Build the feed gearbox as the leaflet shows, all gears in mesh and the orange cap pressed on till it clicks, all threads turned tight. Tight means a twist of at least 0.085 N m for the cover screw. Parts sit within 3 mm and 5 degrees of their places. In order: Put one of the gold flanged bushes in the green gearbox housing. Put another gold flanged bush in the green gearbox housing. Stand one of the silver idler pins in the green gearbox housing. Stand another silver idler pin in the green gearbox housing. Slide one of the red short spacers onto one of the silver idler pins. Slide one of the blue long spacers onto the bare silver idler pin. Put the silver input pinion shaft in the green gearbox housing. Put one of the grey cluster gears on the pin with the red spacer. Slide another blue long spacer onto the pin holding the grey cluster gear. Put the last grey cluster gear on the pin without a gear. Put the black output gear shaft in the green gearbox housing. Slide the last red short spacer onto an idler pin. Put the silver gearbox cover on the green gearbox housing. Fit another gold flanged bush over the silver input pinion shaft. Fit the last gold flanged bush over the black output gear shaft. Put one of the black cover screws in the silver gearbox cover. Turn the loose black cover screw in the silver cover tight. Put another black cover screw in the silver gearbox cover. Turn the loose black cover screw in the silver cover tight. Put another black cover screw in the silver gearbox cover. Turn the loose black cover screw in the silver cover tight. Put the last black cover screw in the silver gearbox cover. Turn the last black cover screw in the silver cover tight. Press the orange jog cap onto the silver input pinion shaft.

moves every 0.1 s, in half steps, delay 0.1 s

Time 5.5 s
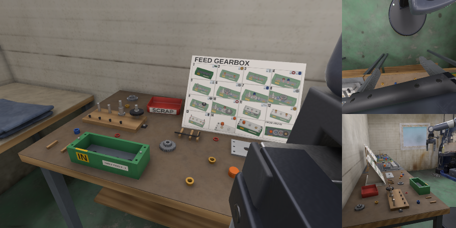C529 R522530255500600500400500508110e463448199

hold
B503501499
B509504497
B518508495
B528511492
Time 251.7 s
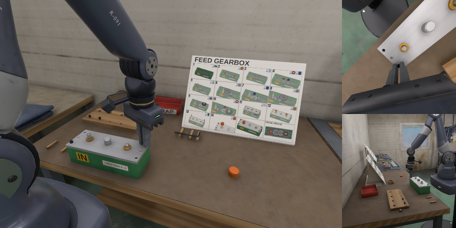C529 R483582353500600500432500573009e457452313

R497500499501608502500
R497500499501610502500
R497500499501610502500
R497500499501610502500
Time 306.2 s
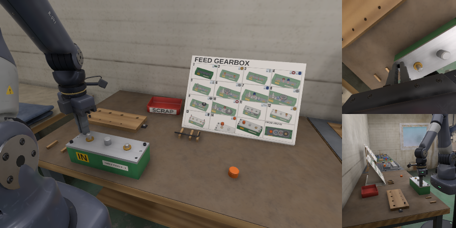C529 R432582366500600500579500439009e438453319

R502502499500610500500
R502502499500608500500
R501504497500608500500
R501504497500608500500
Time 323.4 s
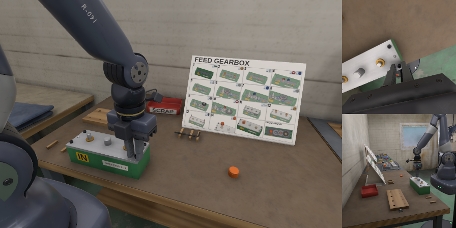C529 R479581339500600500591500459017e453450304

R500500500500432500500
R500500500500400500500
R500498500500392500500
R500500500500390500500
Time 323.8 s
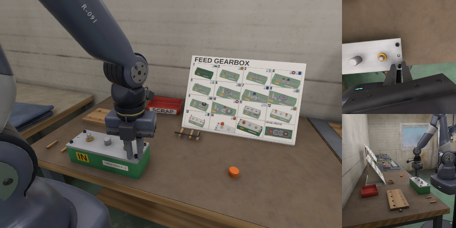C529 R479582339500600500600500503017e453450304

R502500499500390500500
R502500499500390500500
R500500500500390500500
R500500500500390500500
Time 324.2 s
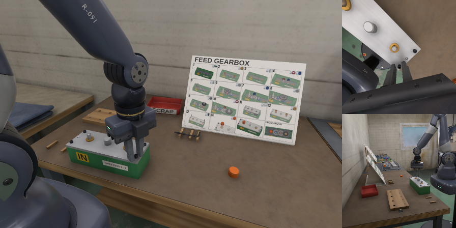C529 R479581339500600500565500576017e453450304

R500500500500390500500
R500500500500390500500
R500498500500390500500
R500498500500392500500
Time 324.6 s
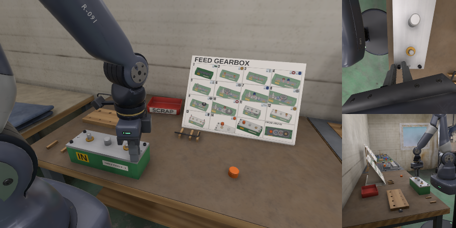C529 R479582339500600500487500599017e453450304

R502500499500390500500
R501500497500388500500
R499500498499390498500
R500500500499390498500
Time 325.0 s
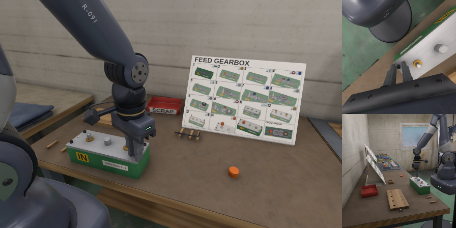C529 R479581339500600500417500556017e453450304

R500500500500390500500
R500500500500390500500
R500500500500390500500
R500500500500390500500
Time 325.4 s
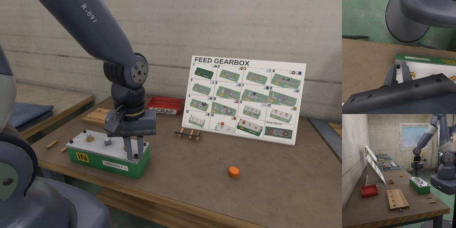C529 R479581339500600500403500477017e453450304

R502500499500390500500
R502500499499390498500
R500500500499390498500
R499498498500390500500
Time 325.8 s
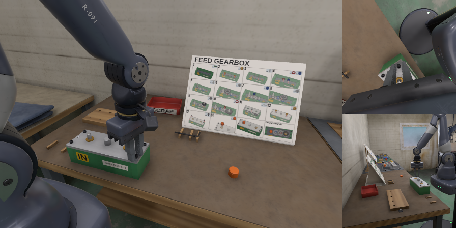C529 R479582339500600500452500412017e453450304

R499498498500390500500
R500500500500416500483
R500500500500458500500
hold
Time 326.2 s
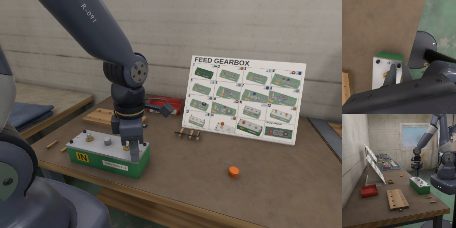C529 R479581339500600500526500403014e453450304

hold
R501500502500526500500
R501500502502570499500
R501500502502600499500
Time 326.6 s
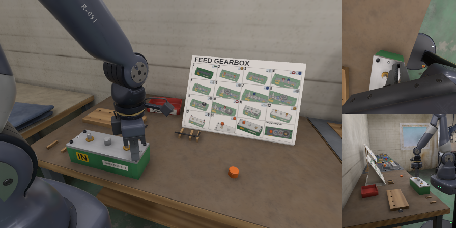C529 R479581339500600499523499403009e453450304

R500500500501610502500
R500500500501610502500
R502500499500610500500
R499500498500610500500
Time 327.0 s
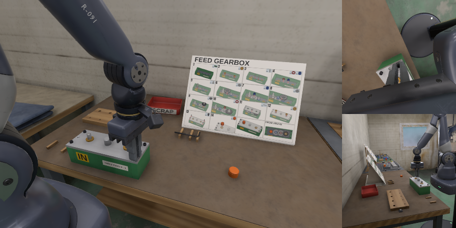C529 R479581339500600500447500415009e453450304

R499500498500610500500
R499500498501610502500
R499500496501610502500
R499500496501610502500
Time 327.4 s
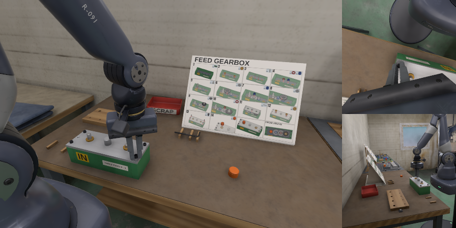C529 R479581339500600500402500482009e453450304

R497500497499612503500
R497500497499610503500
R495500498501610502500
R495500498501610502500
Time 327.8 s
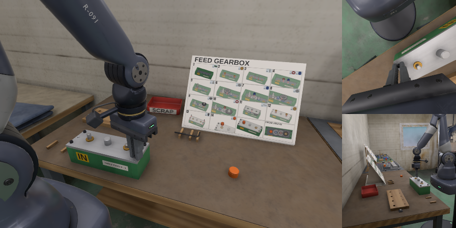C529 R480582339501600500421500562008e453450304

R495500498501610502500
R493500498501610502500
R493500498501610504500
R494500500501610504500
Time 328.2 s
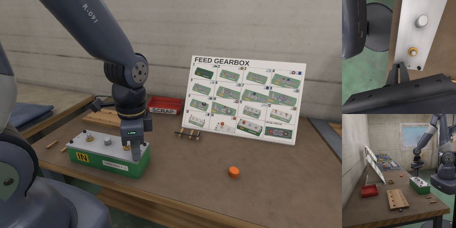C529 R480582339501600500493500600008e453450304

R494500500501610502500
R494500502501610502500
R494500502501610502500
R494500502503610501500
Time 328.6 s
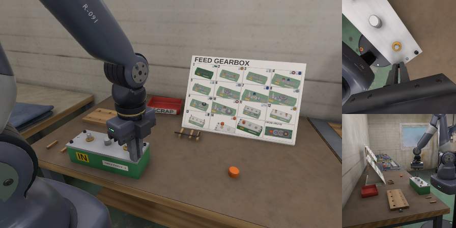C529 R480582339501600500562500579008e453450304

R495500504503610501500
R495500504503610501500
R497500503503610501500
R497500503503584501500
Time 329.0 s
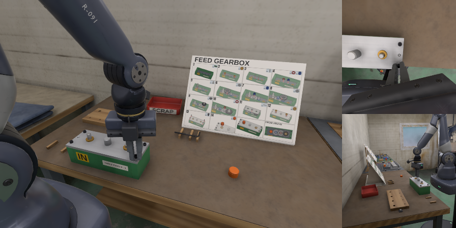C529 R479582338501600499600499496008e453450304

R497500503501540502500
hold
hold
R499500503503498501510
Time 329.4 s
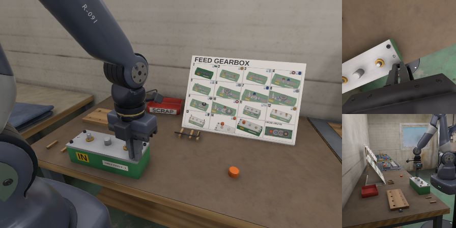C529 R479582339500600499591500458008e453450304

R499500503502498499509
hold
hold
R500500500501492502500
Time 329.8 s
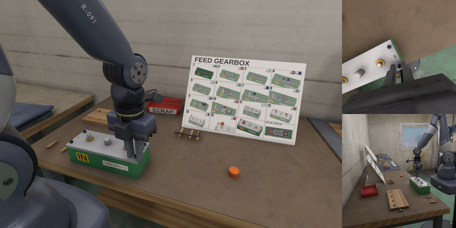C529 R479582339501600500591499459018e453450304

R500500500500454500500
R500498500500412500500
R500498500500394500500
R502500499500392500500
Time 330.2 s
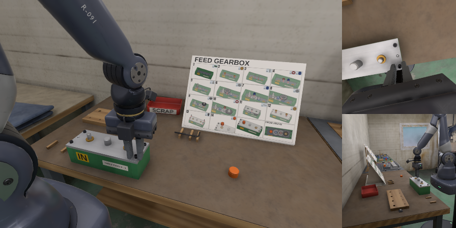C529 R479582339500600500600500493017e453450304

R500500500500388500500
R500500500500390500500
R500500500499390498500
R502500499499390498500
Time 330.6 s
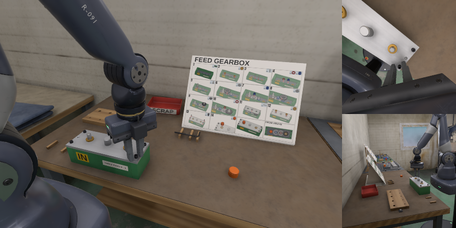C529 R479582339500600500572500569017e453450304

R500498500500390500500
R500498500500390500500
R499500498500390500500
R499500498500390500500
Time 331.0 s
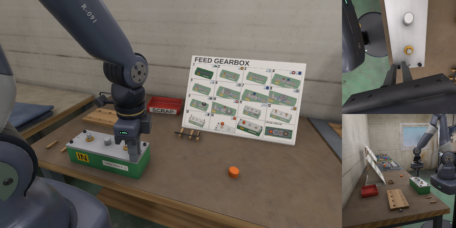C529 R479581339500600500497500600017e453450304

R502500499500390500500
R502500499499392498500
R500500500499390498500
R500498500500390500500
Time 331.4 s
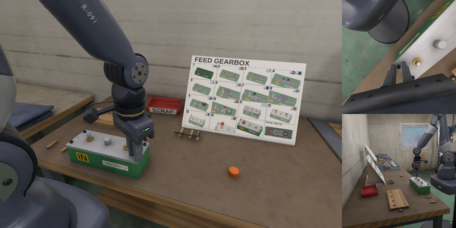C529 R479582339500600500424500565017e453450304

R500498500500390500500
R500500500499388498500
R499500498499392498500
R501500497500390500500
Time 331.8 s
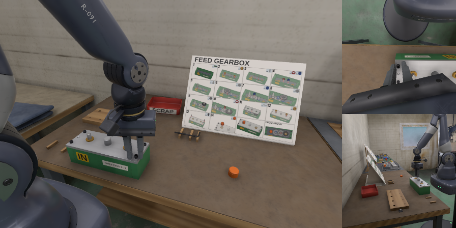C529 R479581339500600500401500487017e453450304

R502500499500390500500
R500500500499390498500
R500500500499390498500
R500498500500390500500
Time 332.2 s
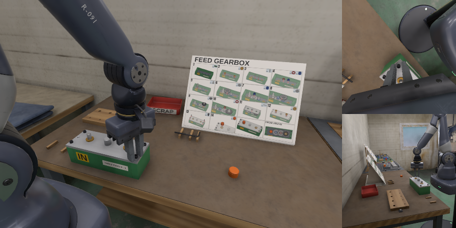C529 R479582339500600500443500418017e453450304

R500498500500390500500
R500500500500398500483
R500500500500436500500
hold
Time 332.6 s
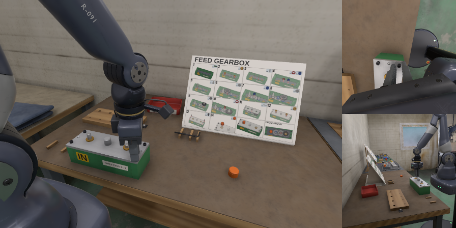C529 R479581339500600500521500402017e453450304

hold
R501500502500508500500
R501500502500546500500
R501500502500588500500
